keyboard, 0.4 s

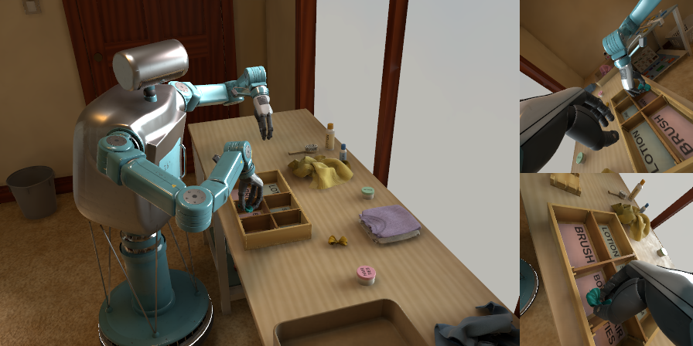R -71 836 1289, -23 95 -21, 68 31 66, 12, tips 15 29 124, 21 53 125, 4 60 125. L -6 683 1513, 5 99 -16, -32 17 93, 18, tips 15 -31 124, 24 -63 125, 6 -64 126. Base. Camera 915, -2 48 87, 100 3 0

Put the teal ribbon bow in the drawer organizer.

R> f38 w1 x12 L> x1
